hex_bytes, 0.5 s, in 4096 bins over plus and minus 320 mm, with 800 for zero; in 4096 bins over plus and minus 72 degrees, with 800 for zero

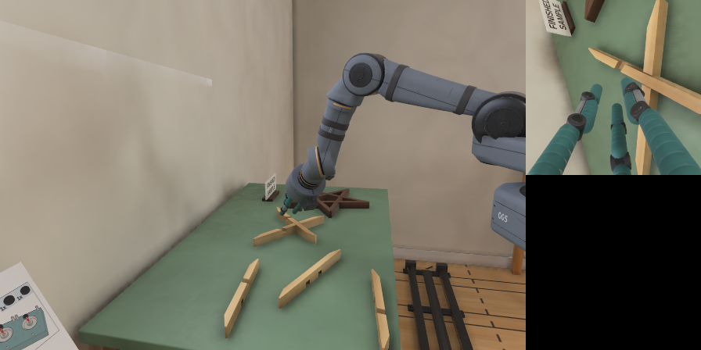R 68 406 1202, -24 65 72, 92 40 -5, 33. Base. Camera 486, -1 24 97, 100 3 0

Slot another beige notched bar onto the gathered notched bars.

5A770F5A17478698B396F800800800
